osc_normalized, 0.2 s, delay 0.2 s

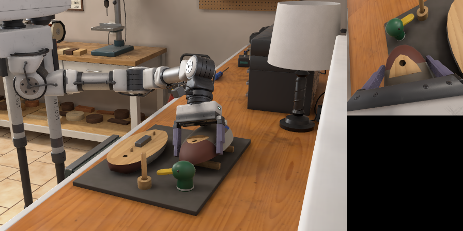R 908 17 1076, 32 -50 -81, -94 -22 -24, 107. Base. Camera 1457 -775 1508, -59 74 -33, 79 62 -1

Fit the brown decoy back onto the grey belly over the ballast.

[-0.032, -0.004, 0.037, 0.048, -0.215, -0.005, -0.76, 0.000, 0.000, 0.000]
